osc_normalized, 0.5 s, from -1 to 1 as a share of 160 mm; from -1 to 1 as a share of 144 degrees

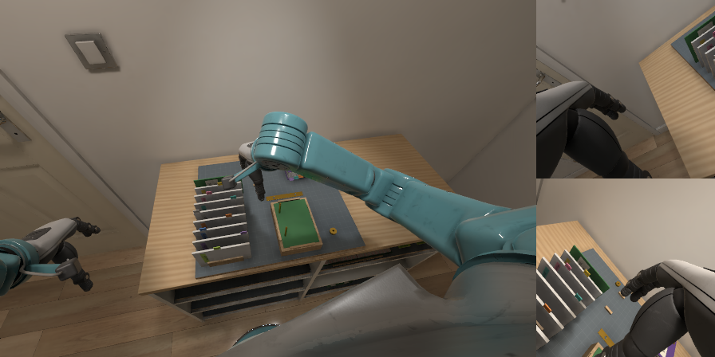R 431 -127 264, 0 0 -100, 100 -3 0, 82, tips 15 -2 124, 24 92 126, 6 96 125. L 400 237 236, 0 0 -100, -100 0 0, 96, tips 15 12 123, 21 -106 124, 4 -106 125. Base. Head -23 50. Camera 118 -30 664, 59 -25 -77, -39 -92 0

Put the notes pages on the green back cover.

[-0.054, 0.138, -0.116, 0.000, 0.000, -0.019, 0.16, 0.000, 0.113, 0.002, 0.000, -0.114, 0.000, 0.003, -0.117, 0.000, 0.000, 0.000, 0.000, 0.000, 0.000, 0.000, -1.00, 0.000, 0.000, 0.000, 0.000, 0.000, 0.000, 0.000, 0.000, 0.000, 0.000, 0.000, 0.000, 0.000, 0.000]
